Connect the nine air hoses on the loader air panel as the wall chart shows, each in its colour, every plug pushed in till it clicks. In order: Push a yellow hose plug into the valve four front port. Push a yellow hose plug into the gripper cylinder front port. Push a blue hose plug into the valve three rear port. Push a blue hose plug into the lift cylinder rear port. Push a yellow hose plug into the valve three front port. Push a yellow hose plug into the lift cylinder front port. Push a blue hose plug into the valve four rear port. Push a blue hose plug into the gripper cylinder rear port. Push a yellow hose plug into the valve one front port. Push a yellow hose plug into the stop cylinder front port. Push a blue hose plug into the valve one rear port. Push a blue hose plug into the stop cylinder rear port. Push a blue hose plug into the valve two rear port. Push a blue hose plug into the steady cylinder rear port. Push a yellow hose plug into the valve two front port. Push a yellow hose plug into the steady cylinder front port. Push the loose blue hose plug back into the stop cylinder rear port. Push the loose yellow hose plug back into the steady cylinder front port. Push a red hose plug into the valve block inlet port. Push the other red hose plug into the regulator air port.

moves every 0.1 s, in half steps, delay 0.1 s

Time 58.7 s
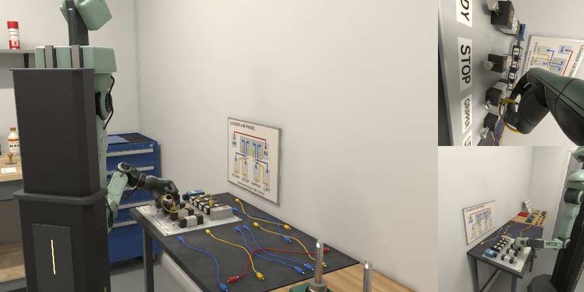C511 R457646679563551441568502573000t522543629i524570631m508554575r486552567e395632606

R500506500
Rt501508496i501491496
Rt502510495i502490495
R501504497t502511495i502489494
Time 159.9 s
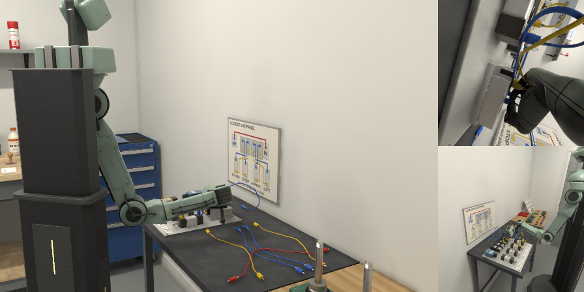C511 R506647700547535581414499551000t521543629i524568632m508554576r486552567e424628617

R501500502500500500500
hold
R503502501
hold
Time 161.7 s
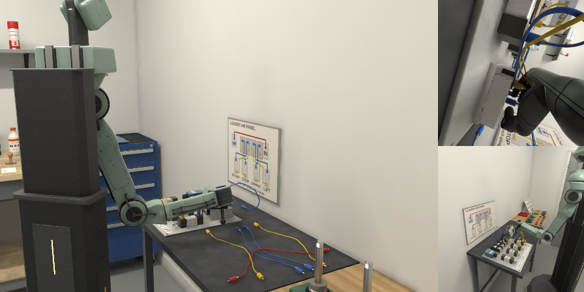C511 R506647700547536581414498551015t522533629i523582630m507553593r486549580e424628617

Ri500499500m500500498
R499498498m500499497
R497494495i500498500
R493488490502500499500
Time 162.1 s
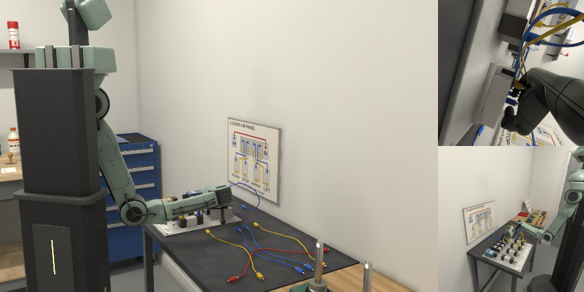C511 R506647700547536581414498551014t523534629i523581631m507553590r486549580e424628617

R490480485i500498500
R489464483
R493448486498500501500
R502438495496504506500
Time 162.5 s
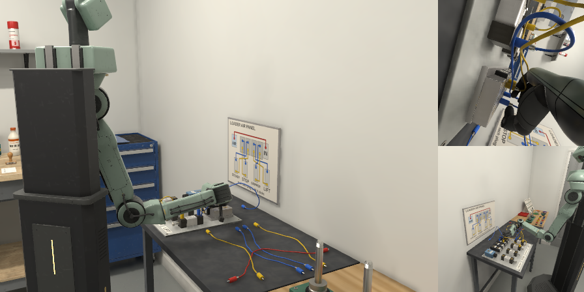C511 R504641696547535581414498551013t523534629i523579631m507552589r486549580e422629616

R510436506493510513500
R519442515489520522500
R528450519486528530500
R531454522487534536500
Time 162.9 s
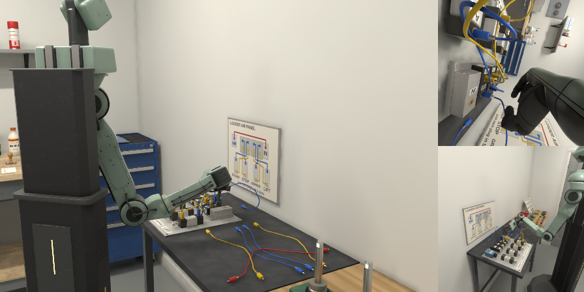C511 R508628698551547572421492561013t523534629i523579631m507552589r486549580e427627619

R532456524490538539500
R532460524493540539500
R533460521496544540500
R533466521499546543500
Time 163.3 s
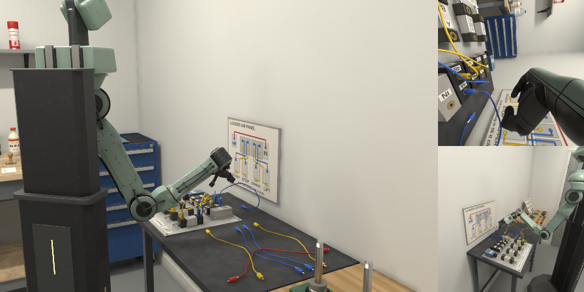C511 R514620701552566554443479580013t523534629i523579631m507552589r486549580e433624622

R531476520503548546500
R530494519505548549500
R528514515506550551500
R525534514506552551500
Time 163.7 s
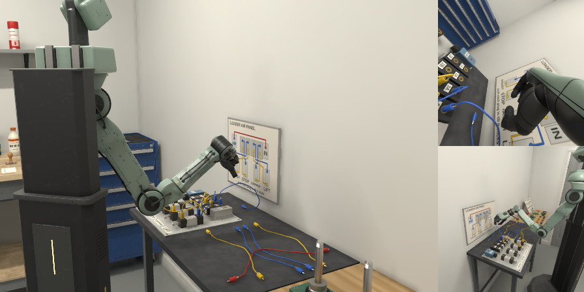C511 R521616705541583538486465593013t523534629i523579631m507552589r486549580e438621627

R523546515507552553500
R521548514508554552500
R522548513508556550500
R522550511510556546500
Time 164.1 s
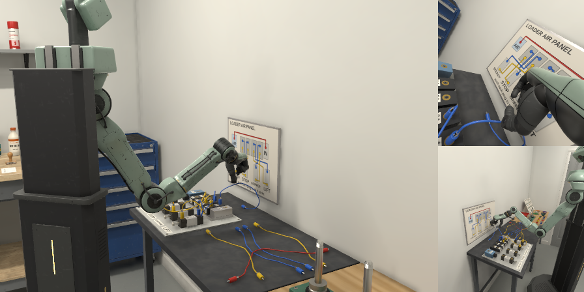C511 R526625708518594530538465586013t523534629i523579631m507552589r486549580e439620630

R520550512510556542500
R520552512511556539500
R520550512512556537500
R518552513513556534500
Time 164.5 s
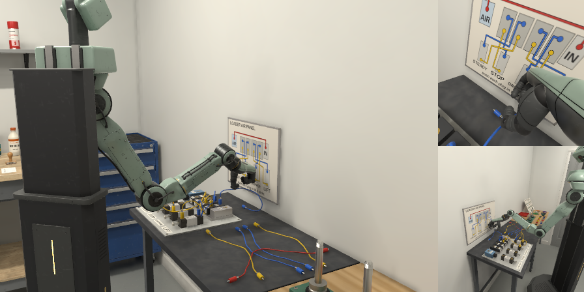C511 R530637712496593536583483553013t523534629i523579631m507552589r486549580e439620634

R517554511513552529500
R513556509510542520500
R510560506506530512500t499501499
R504562503504518507500
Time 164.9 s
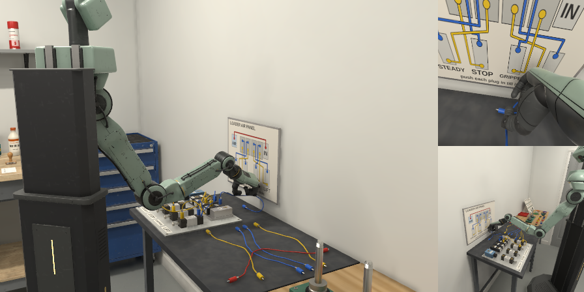C511 R534648715493588546598498519013t523534629i523579631m507552589r486549580e437620635

R500558500502508504500
R500544500
R500526500
R500512500
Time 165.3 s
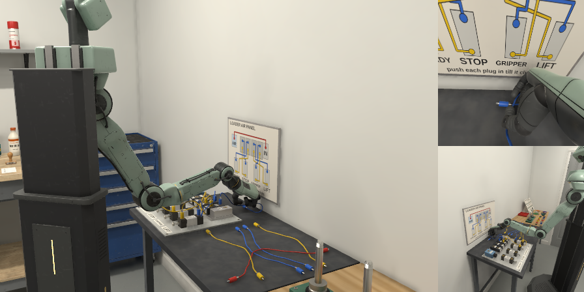C511 R534658715493587548599500513012t522534628i523578631m507552589r486549580e436621635

hold
R500500500t501500501
hold
R501500502500502500500
R501504506500510500500
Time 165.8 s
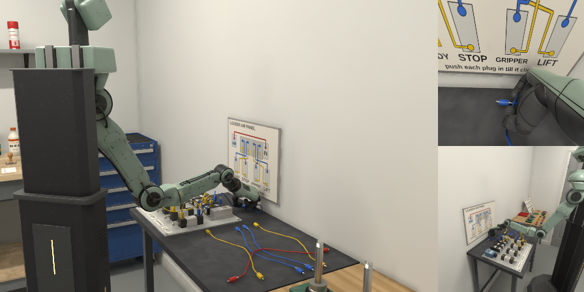C511 R534660715493588548599500513012t523534629i523579631m507552589r486549580e436621635

R501506515500516500500
R501512520500522500500
R502516521499524498500
R502518513499516498500
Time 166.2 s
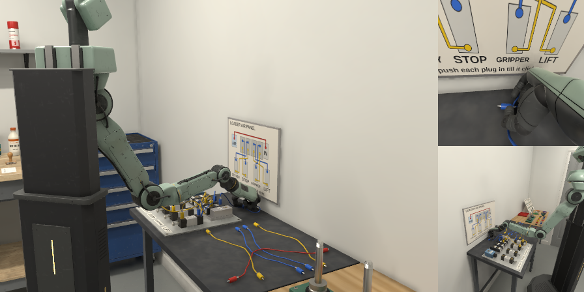C511 R535662719501588548600500497012t523534629i523579631m507552589r486549580e435620638

R500514504t500500499
R498510501
hold
hold
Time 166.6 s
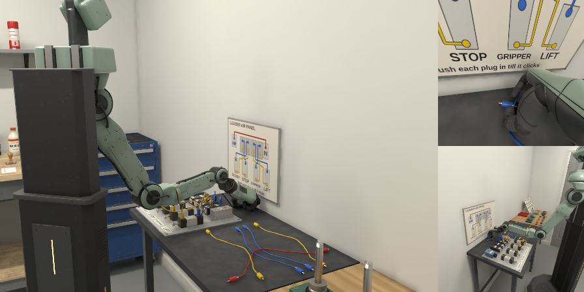C511 R535664719502588548600500495012t522534628i523579631m507552589r486549580e434620639

hold
R498506501500494500500
R496508505500490500500t499501501i500498500
R496508505502488499500t500501500
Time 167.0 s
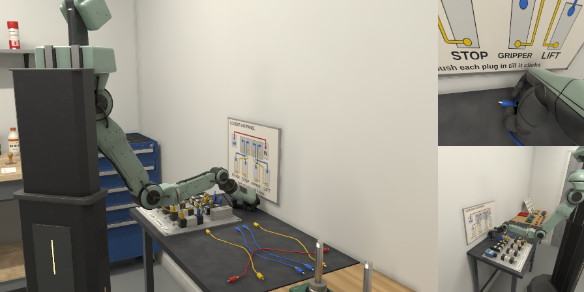C511 R535664720501588548600500498012t523534628i523579631m507552589r486549580e434620638

R495510503502488499500t500505499i501494498m500500498r500500498
Rt500502501i500498500m500501500r500499500
R498508501500498500500t500502500i501496499m501500500r500500499
Rt500507498i501493497m500500497r500500497
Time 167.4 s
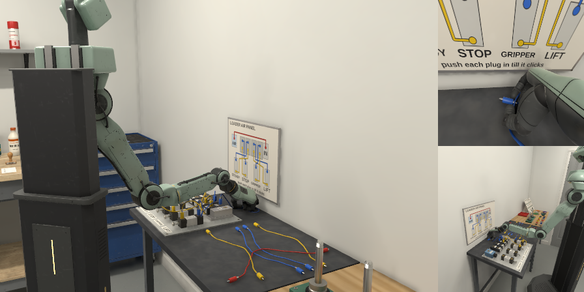C511 R534664720498587549600500504008t523537628i524575630m508552589r486548579e435620638

Rt499501501i500498500m500500501r500500501
Rt500500501r500500501
R498508501t500505499i501496499m500500499r500500499
Rt501511496i502489495m500500496r500500496
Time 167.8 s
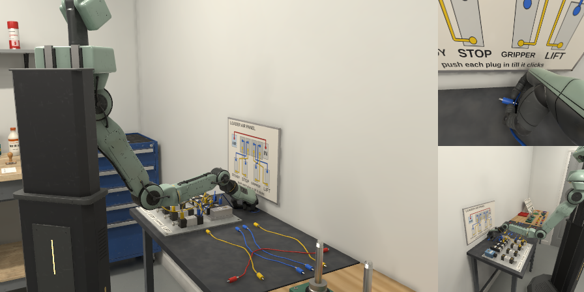C511 R534664720498587549600500504004t523539627i524572630m508552589r486548579e435620638

R498502501t501513495i502487494
R501492502t501513495i502489495m500500496r500500497
R501476502t501513495i502489495m500500496r500500497
R500458500t500511495i502490495r500500497
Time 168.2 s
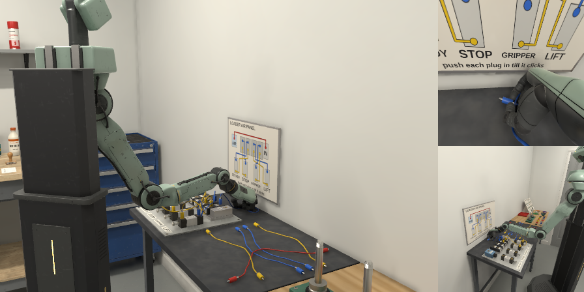C511 R534662721498587549600500504000t523542628i525568629m508553583r486548574e435620638

R499454498t500507497i501493497m500500496r500501497
R500464500t500506498i501495498m500500496r500501497
R500480500r500501497
R500492500i501494498m500500497r500501497
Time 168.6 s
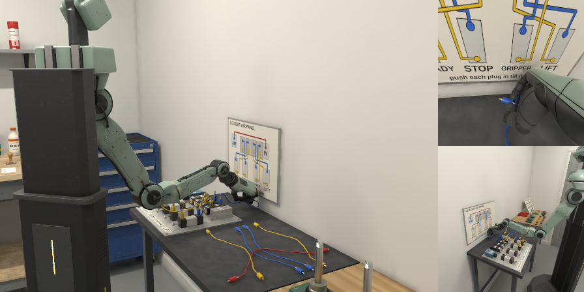C511 R534654720498587549600500504000t523542628i525569630m508553579r486549570e435620638

Rm500501497
hold
Rt500507497r500502499
R497492499495498496500
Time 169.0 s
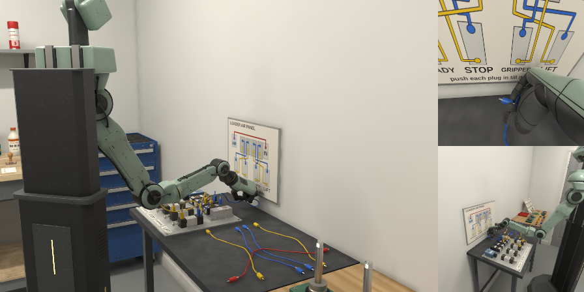C511 R534654720498587549600500504000t523542628i524568630m508554576r486551568e435620638

R492474497490494489500
R480448492482490478500
R470418489473488464500
R461396486465486457500t500508497i501493497
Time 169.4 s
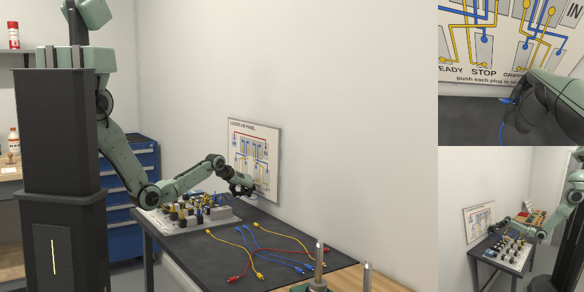C511 R530643718511592537598484512000t523542628i524569631m508554576r486552567e431622638

R455384482458488456500t501509496i502491496
R447388480454492458500t501511495i502490495
R434408473454494463500t501512494i502488494
R417436466451496469500t501514493i502487493
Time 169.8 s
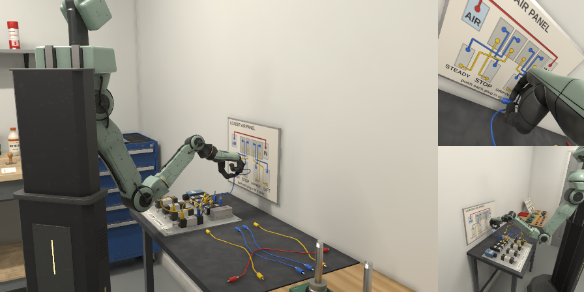C511 R520619712539592508587460528000t523542629i524568631m508554576r486552567e423624640

R399462457447498475500t501515492i503486492
R388486452445498481500
R384504449441498485500i503485492
R390522451436500488500
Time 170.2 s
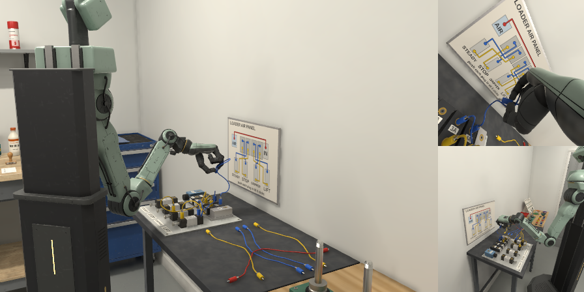C511 R496614700554580473579461547000t523542629i526568631m508554576r486552567e409628636

R399540457430502491500
R415554465428504494500
R430564473433506496500
R450568481447504498500
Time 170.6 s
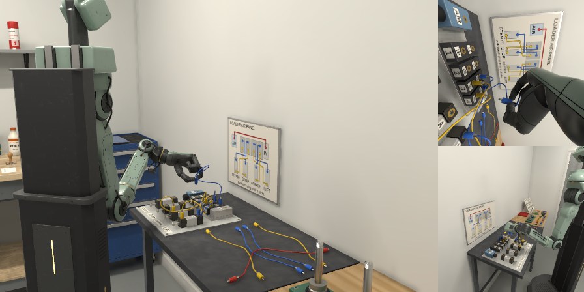C511 R477624690558552438579484560000t523542629i526568631m508554576r486552567e401630630

R472568489466502499500
R487564493482502500500
R496556497
R498544501
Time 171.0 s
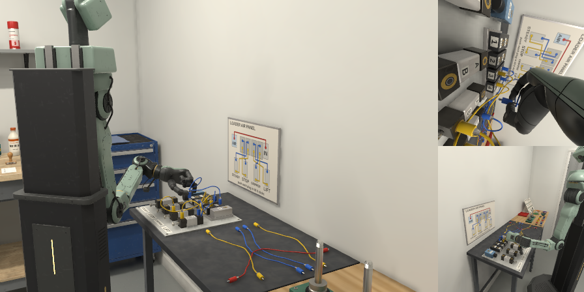C511 R473637688558540429579493561000t523542629i526568631m508554576r486552567e399631627

R500532500
R500518500t501512495i501489494m500501500
Rt500508497i500492496
hold
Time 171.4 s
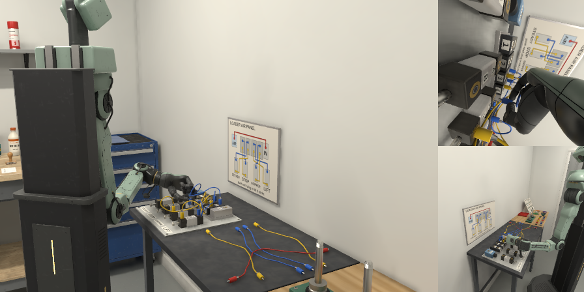C511 R473642688558541429579493561000t523542629i525568631m508554575r486552567e399631626

hold
R498506501499500498500
R497510499500500496500
R497514499
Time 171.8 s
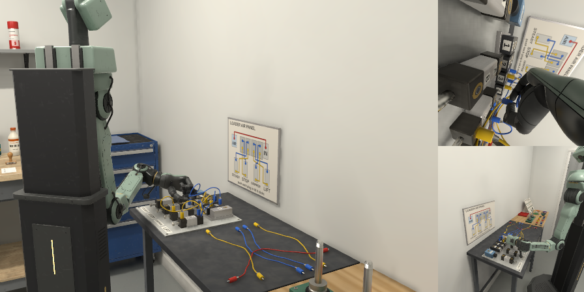C511 R473643688558540429579493561000t522542629i524568631m508554575r486552567e399631626

R500516500499500498500
R500514500
R500510500
Rt501509495i502491495
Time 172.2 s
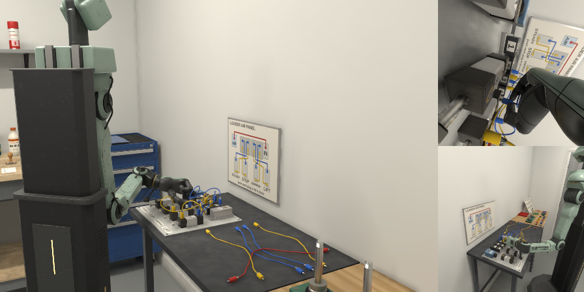C511 R473645688559539429579491561000t522542629i524568631m508554575r486552567e398631625

Rt502511495i502489494
Rt502512494i502488493
Rt502514493i503487492
R499506498t503517491i504483490
R499510498t503520489i504480488
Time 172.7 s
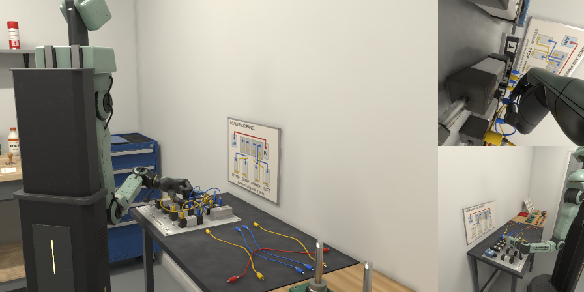C511 R473646688559539429579491561000t522542629i524568631m508554575r486552567e398631625

R501516497t503521488i504480487
R501524497t504521488
R500528496
R500524496
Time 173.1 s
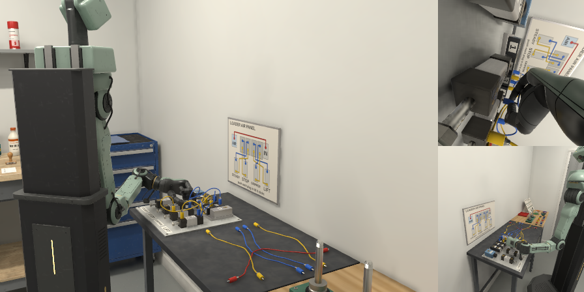C511 R473647688559539429579491561000t519543628i524569632m508554576r486552567e398631625

hold
R500508496
R500502496
R500500496
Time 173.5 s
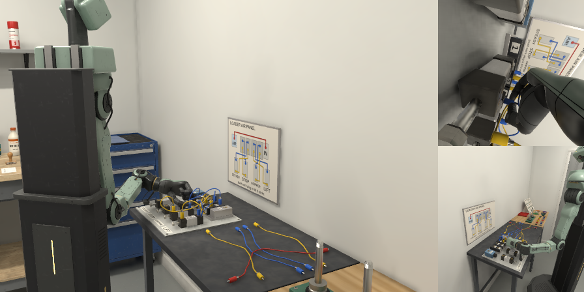C511 R473648688559540430579491561000t520543628i524569632m508554576r486552567e398631625

hold
hold
R500500500500500500500
hold
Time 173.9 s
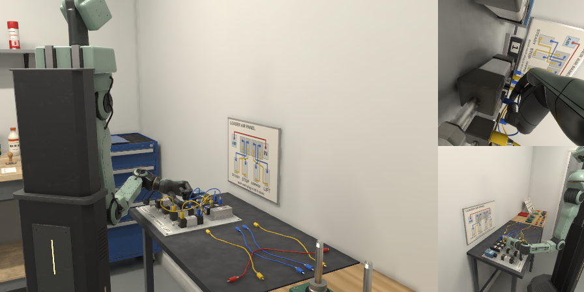C511 R473648688559539429579492561000t521543628i525569632m508554576r486552567e398631625

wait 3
Rt504516492i503484490m500499502r500499502
Rt503503498i501497496m500498508r500497507
Rt502493500i499508499m500500509r500498508
Rt501491500i498510499m500499512r500499507
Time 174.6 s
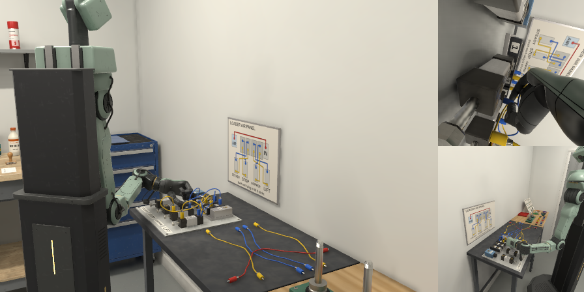C511 R473648688559539429579492561000t521543629i525569631m508553578r486551570e398631625

Rt501489501i498510500m500500509r500499506
Rt500495501i498507500m500500508
Rt500499500i499505500r500499503
hold
